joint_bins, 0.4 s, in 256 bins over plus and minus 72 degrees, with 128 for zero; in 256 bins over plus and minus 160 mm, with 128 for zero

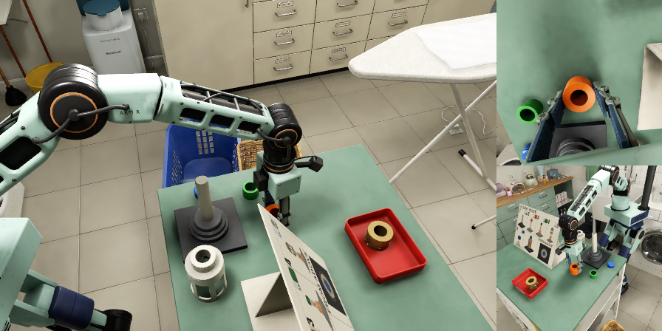R joints -29 57 -15 62 15 63 -10, 625 240 886, -1 1 -100, 42 -91 -1, 54. Torso joints 354. Camera 588 -320 1652, -3 69 -73, 100 2 -2

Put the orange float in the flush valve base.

127 119 127 128 126 137 129 77 128
